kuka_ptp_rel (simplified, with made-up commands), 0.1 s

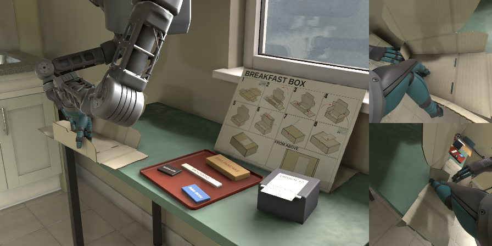R joints -40 25 18 114 57 -93 -118, 177 -373 820, 5 -13 -99, -37 92 -14, 30, tips 56 104 74, 27 144 96, 4 154 102, -16 144 97. L joints 29 13 -89 102 42 -70 -36, 183 -97 831, 14 20 -97, 52 82 24, 96, tips 16 8 123, 21 -104 125, 4 -106 125, -13 -107 122. Torso joints 482. Base. Camera 507 1123 1330, -48 -81 -33, -86 51 0

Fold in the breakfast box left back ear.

R: PTP_REL {A1 0.67, A2 1.02, A3 -2.10, A4 0.35, A5 -0.58, A6 -0.63, A7 -0.83}
R: GRIP(29.1)
